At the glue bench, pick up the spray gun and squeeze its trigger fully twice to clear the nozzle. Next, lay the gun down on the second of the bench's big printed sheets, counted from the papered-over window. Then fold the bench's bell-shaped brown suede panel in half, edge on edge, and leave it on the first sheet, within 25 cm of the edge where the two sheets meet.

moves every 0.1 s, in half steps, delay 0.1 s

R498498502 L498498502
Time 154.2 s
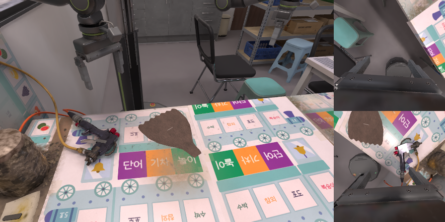C541 R450575371500600500441500419110e379505386 L620575461500600500441500419110e568540509

R504500501500498500500
R512506500500494500492
R526516498500488500500
R544526494498482500482
R561534492498476500500 L501500504
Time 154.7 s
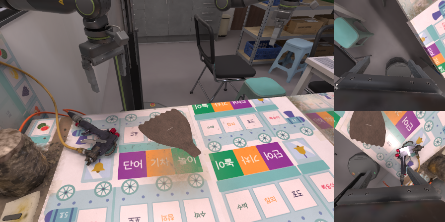C541 R454577371500600500447500415096e382516388 L620574461500600500441500419110e568540508

R575542490500470500491
R581548489500468500500
R582550491498466500491
R582548491498466500500
R581548489500466500491
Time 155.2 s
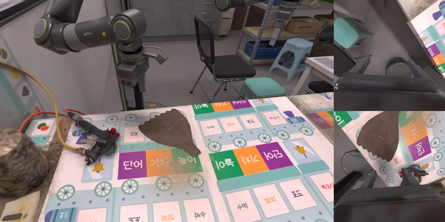C541 R475590367500600500474500403074e408550397 L621575461500600500441500419110e568540508

R581548489500466498500
R581548487498468498493
R575544488498470498500
R563538491498474500500
R546526494498480500500
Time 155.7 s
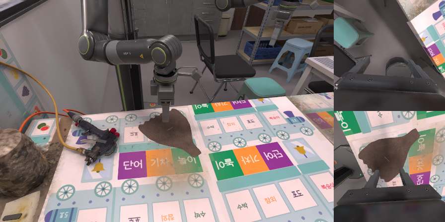C541 R497604364500600501504501400058e435561403 L621575461500600500441500419110e568540508

R530516496498488498500
R514508498498494498500
hold
hold
hold
hold
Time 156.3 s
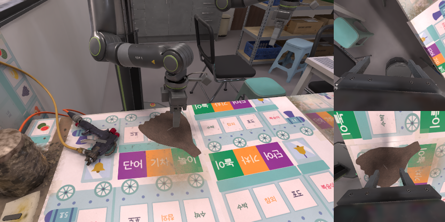C541 R503607363500600500513500401058e443562405 L620575461500600500441500419110e568540508

hold
R498496502
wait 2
R498500502 L498498502
R498508502
R496520503
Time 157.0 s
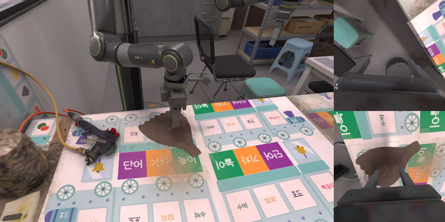C541 R503607363500600500512500401058e443562405 L620575461500600500441500419110e568540508

R494540503
R493552505500502500500
R495548505
R496538503
R498528502
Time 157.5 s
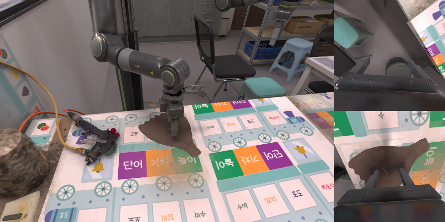C541 R502619363500600500511500401058e443563408 L620575461500600500441500419110e568540508

R498520502
R498510502
hold
R498498502500500500497
hold
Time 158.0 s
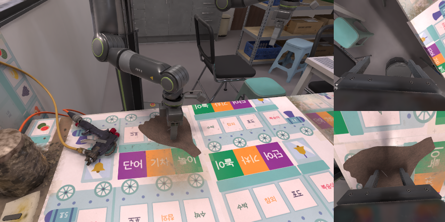C541 R501623363500600500512500401058e444564409 L620575461500600500441500419110e568540508

hold
hold
hold
R500500498500502500500
R501500492500506500500
R499502478500510500500
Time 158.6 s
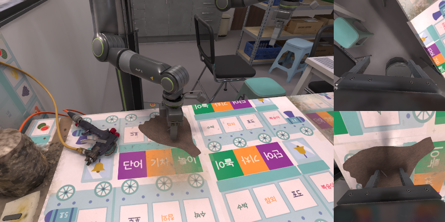C541 R502623362500600500510500401055e444564409 L620575461500600500441500419110e568540508

R499502464500516500500
R499502452500522500500
R498502444500524500500
R498502442500526500500
R498502442500526500500
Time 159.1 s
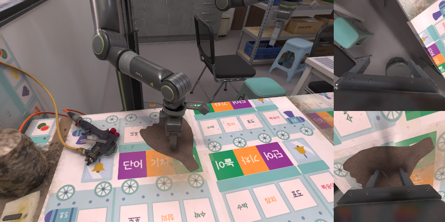C541 R502623350500600500492500400055e448559401 L621575461500600500441500419110e568540508

R499500446500524500500
R499500448500524500500
R498500458500520500500
R498500472500512500500
R498500486500508500500
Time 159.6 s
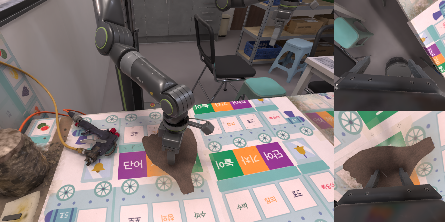C541 R502623337500600500472500404055e455551391 L621575461500600500441500419110e568540508

hold
hold
hold
R498488502
R497476505
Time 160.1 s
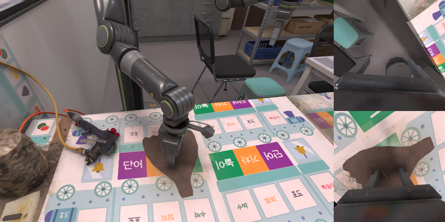C541 R502623336500600500469500405055e456550390 L620575461500600500441500419110e568540508

R493456505
R479442509500500500504
R448450517
R419470525500500500507
R403484529
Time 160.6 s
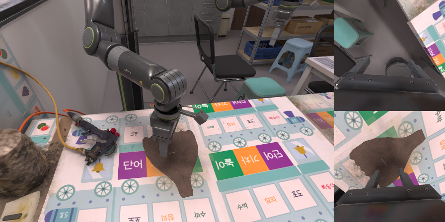C541 R494612338500600500470500405055e445551390 L621575461500600500441500419110e568540509

R401490532500500498506
R401492532
R403490531500500500503
R403490529
R401490530
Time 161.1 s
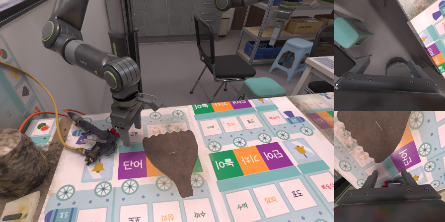C541 R467609346500600499470499405067e415551394 L620575461500600500441500419110e568540508

R401492530
R405492531502500500504
R417492527
R430492522
R452494515
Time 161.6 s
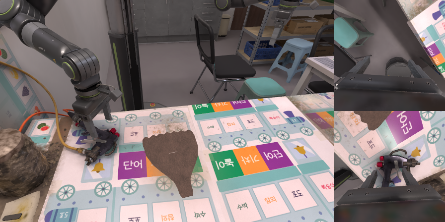C541 R442607353501600500470500405071e388537398 L620574461500600500441500419110e568540508

R471496510
R487496508
hold
R498498502
hold
R498500502
R498506502
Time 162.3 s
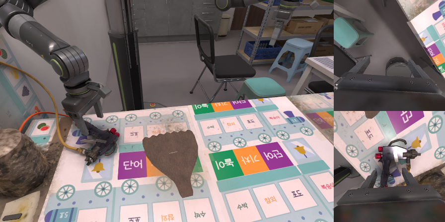C541 R437607355500600500470500405071e381531399 L620575461500600500441500419110e568540508

R498516502
R498530502
R498542502500502500500
R498540502
R500534502
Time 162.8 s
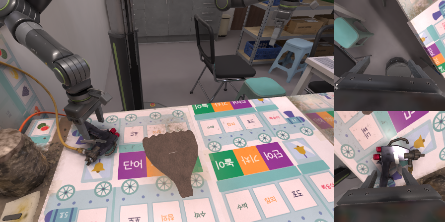C541 R436614354500600501469501405071e384536401 L620575461500600500441500419110e568540508

R500528502498500500500
R499524504
R499520504
R498514502
R500506502
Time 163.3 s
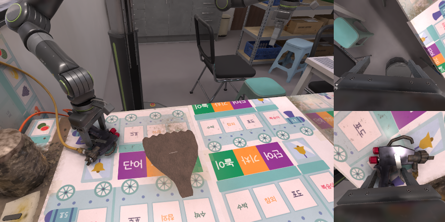C541 R436622355500600500469500405071e388542404 L620575461500600500441500419110e568540508

hold
hold
R500498502500500500481
hold
hold
R498498502
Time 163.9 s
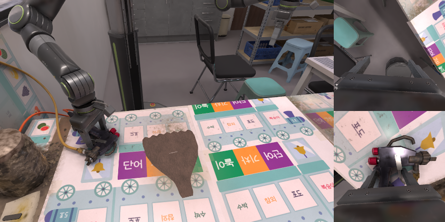C541 R436623355500600500469500405071e388543405 L620575461500600500441500419110e568540508

hold
hold
R498498500500500500500
hold
hold
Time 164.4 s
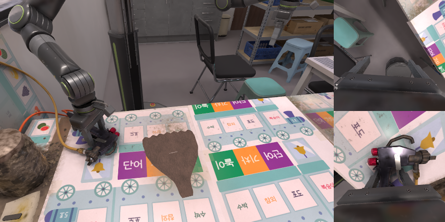C541 R436623355500600500468500405057e388543405 L620575461500600500441500419110e568540508

hold
R502492500498498498500
R508482499495498493500
R518464496490500485500
R527448494485500482500
R542438494485498480500
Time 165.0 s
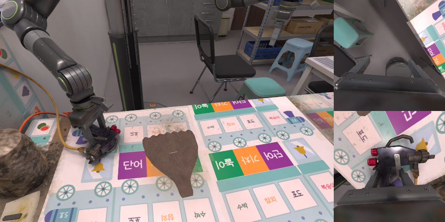C541 R439618353508600494468497405056e385540405 L620575460500600500441500419110e568540508

R558430496485496478500
R577432500485494478500
R590440506485492480500
R597454515490490485500
R599468527495486491500
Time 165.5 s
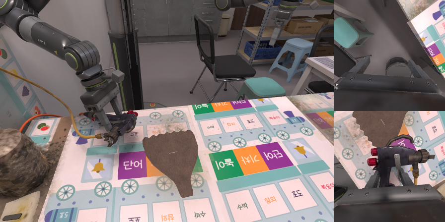C541 R458602353527594482472490405056e382535402 L620575461500600500441500419110e568540509

R602482535495484495500
R600490541498486498500
R599494543500486498500
R597498543500484500500
R597498545500484500500
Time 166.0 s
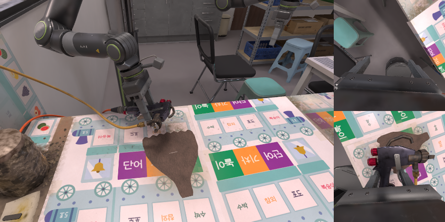C541 R486600362532593485485489402056e402553406 L620575461500600500441500419110e568540508

R597496545500484500500
R597496545500484500500
R597496545500486500500
R595496546500486500500
R595496546500484500500
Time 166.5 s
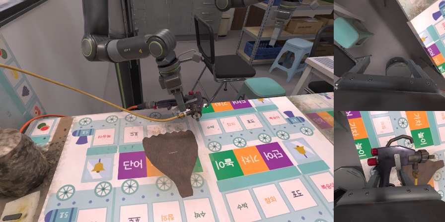C541 R513601374533594490500489401056e431567416 L620575461500600500441500419110e568540508

R595496546500484500500
R594496542500486500500
R584496539500488500500
R569496533500488498500
R548496524500492498500
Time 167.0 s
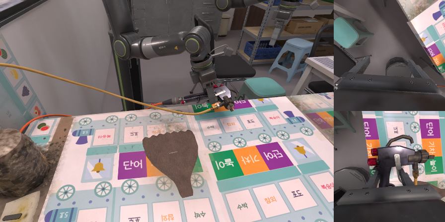C541 R538601385533594495514490402056e458568425 L621575461500600500441500419110e568540508

R528496514500496498500
R513494506
R503494504
hold
hold
hold
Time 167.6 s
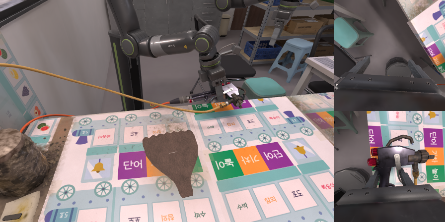C541 R544601388533594496517490402056e465567427 L621575461500600500441500419110e568540509

R498496500500500500490
hold
hold
hold
hold
R500494502498498498490
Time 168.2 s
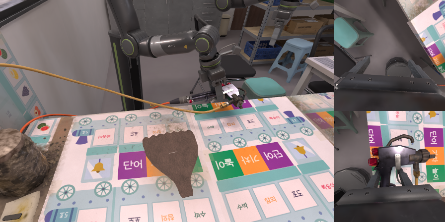C541 R544601388533594496517490402052e465567427 L621575461500600500441500419110e568540509

R500494502498498498490
R498496502500498498490
R498496500
hold
hold
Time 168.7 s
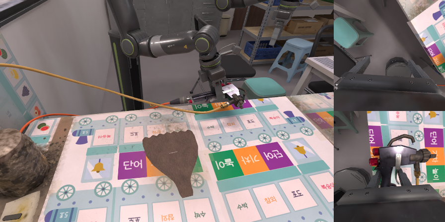C541 R544601388533594496517490402048e465567427 L621575461500600500441500419110e568540509

hold
hold
R500498502498500498510
hold
hold
hold
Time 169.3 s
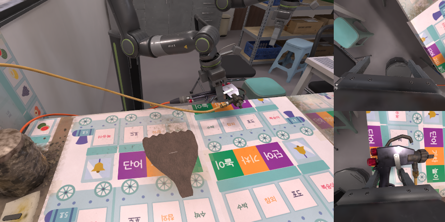C541 R544602388533594496517490402060e465567427 L621575461500600500441500419110e568540508

hold
hold
R498494502500500500490
R498494502500500500490
R498496500500500498490
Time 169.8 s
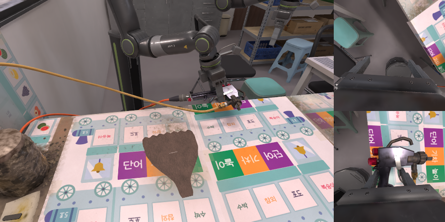C541 R544601388533594496517490402061e465567427 L621575461500600500441500419110e568540508

hold
R498494502500500500490
R498494502500500500490
R500496502500500498490
R498496502500500498490
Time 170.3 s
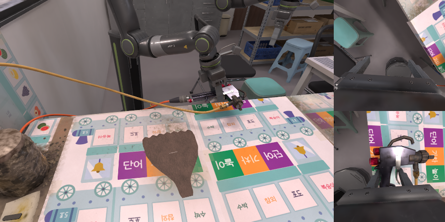C541 R544601388533594496517490402050e465567427 L621575461500600500441500419110e568540508

R498494502500500500490
R498494502500500500490
hold
hold
hold
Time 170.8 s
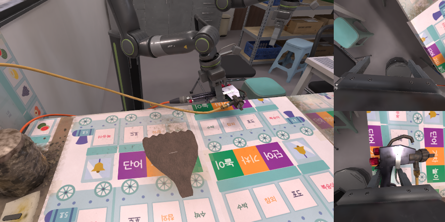C541 R544601388533594496517490402048e465567427 L621575461500600500441500419110e568540508

hold
R500494502
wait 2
R498494500
hold
R498494502500500498510
R498496502500500498506
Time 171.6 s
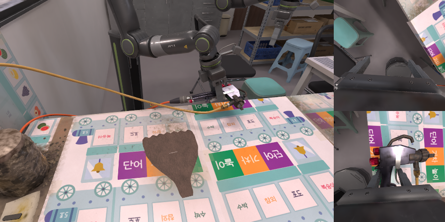C541 R544601388533594496517490402048e465567427 L621575461500600500441500419110e568540508

R498496502
hold
hold
hold
hold
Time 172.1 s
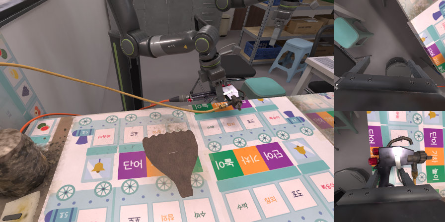C541 R544601388533594496517490402058e465567427 L621575461500600500441500419110e568540508

R498504502500500502500
R498518502501500506500
R498536502502500512500
R496550501500500516500
R496554503500500518500
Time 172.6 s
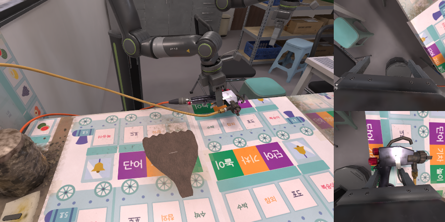C541 R544608388526596497518492402058e467566427 L620575461500600500441500419110e568540508

R496550503502500516500
R496538503502500512500
R496526503501500506500
R500516500500500502500
R498512500
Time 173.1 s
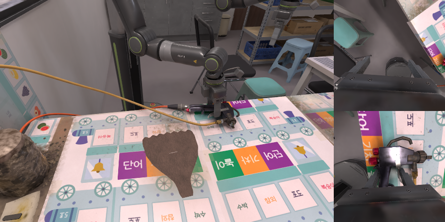C541 R544620388514599499518496402058e472564426 L621575461500600500441500419110e568540509

R498506500
hold
hold
R498498502500498500516
hold
hold
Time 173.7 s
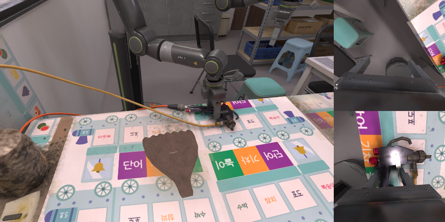C541 R543622388514599498519496402058e472564426 L621575461500600500441500419110e568540508

hold
hold
hold
R496492501
R496482501
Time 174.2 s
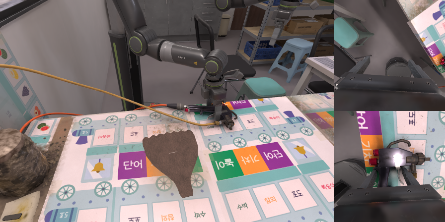C541 R544622388514599499519496402074e472564426 L621575461500600500441500419110e568540508

R494466501
R490446501
R481442491500514500496
R468458470502536502500
R461476453505550503492
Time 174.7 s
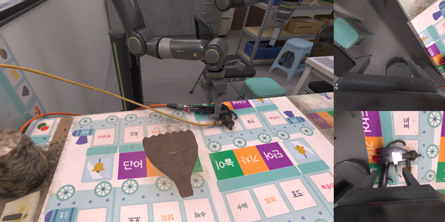C541 R541611387514599498515496401074e471564426 L621575461500600500441500419110e568540508

R460490447505556503500
R460496447505558503495
R460496447505558503500
R461494449505558503496
R461496449505558503500
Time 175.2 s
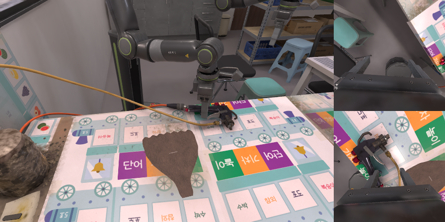C541 R531608373509600496463500407061e464563415 L621575461500600500441500419110e568540508

R461496449505558503496
R461496449505558503500
R461496449505558503495
R461496449505558503500
R464496455505554503497
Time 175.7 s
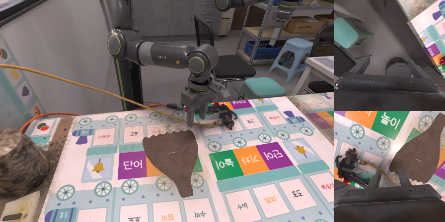C541 R520607358503600497420501441048e459558403 L620575461500600500441500419110e568540509

R468496460503546504500
R476494471502536502500
R485496482502522502500
R491496491500512502500
hold
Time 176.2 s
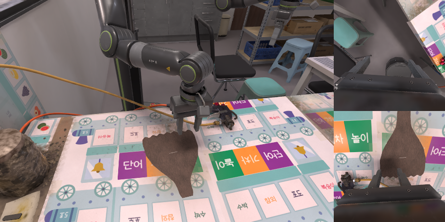C541 R513607348500600500403500476045e456554395 L620575461500600500441500419110e568540509

R498498502
hold
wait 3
R501500504
hold
hold
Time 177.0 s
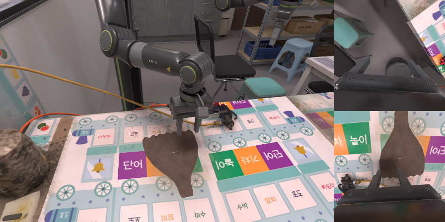C541 R513607348500600500403500478045e456554395 L620575461500600500441500419110e568540508

hold
R501504504
R503514506
R509528507
R513540508
R514542510
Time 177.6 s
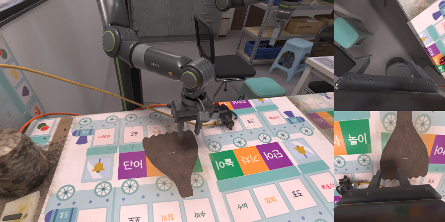C541 R515612349500600500403500478045e458554396 L620575461500600500441500419110e568540508

R511538509
R507530505
R501524504
R499518504
R498514502
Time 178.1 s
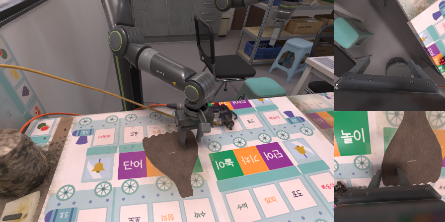C541 R517622350500600500403500478045e463554398 L620575461500600500441500419110e568540509

hold
R498500502
R498500502500502500497
hold
hold
R498500502500500500496
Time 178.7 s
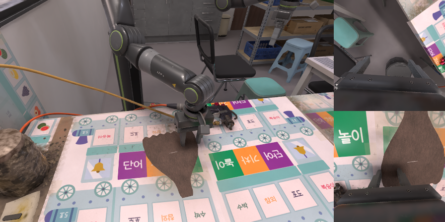C541 R517623350500600500402500478045e463554398 L620575461500600500441500419110e568540508

hold
R498500502500500500503
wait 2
R498502502500500500497
R496504501
R494504501500500500490
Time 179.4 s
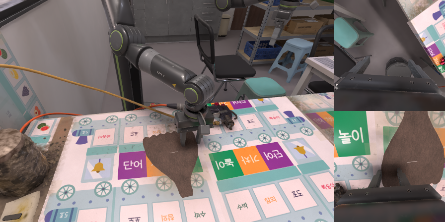C541 R517623350500600500402500478044e463554398 L620575461500600500441500419110e568540508

hold
R494506503500500500496
R492506501
R492506501500500500494
R490506501
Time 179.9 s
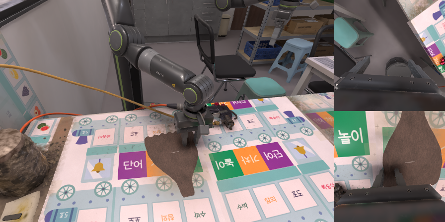C541 R516623349500600500402500478030e463554398 L621575461500600500441500419110e568540508

R492506503500500498495
R492506503
R492508503502500500495
R490508503
R492506503500500502496
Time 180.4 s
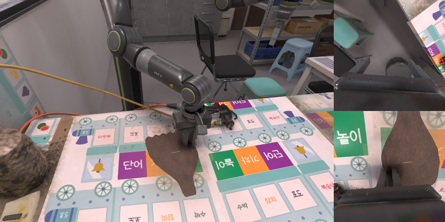C541 R515623349501600500402500478015e462554398 L620575461500600500441500419110e568540508

R490506503
R492506503500500500497
R490508503
R490506503500500500495
R490506501
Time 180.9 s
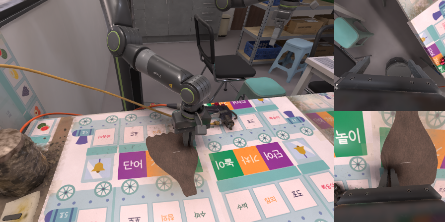C541 R515623349500600499403500478007e461555398 L621575461500600500441500419110e568540508

R490508501
R490506501
R490506501
R490506501
hold
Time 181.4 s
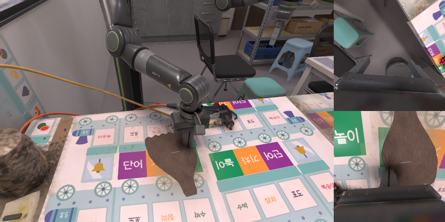C541 R514623349500600499403500477003e460555398 L621575461500600500441500419110e568540508

hold
hold
R492496501501500496500
R488490500503500492500
R483472496504502485500
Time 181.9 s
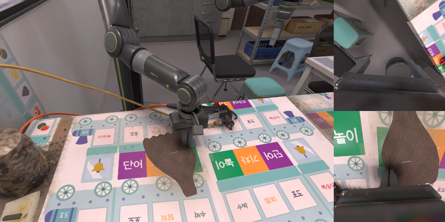C541 R513623349502600500403502477003e459555398 L621575461500600500441500419110e568540508

R479456497505502477500
R469454494508500469500
R463460493509500464500
R458468492509500462500
R455478492509500462500
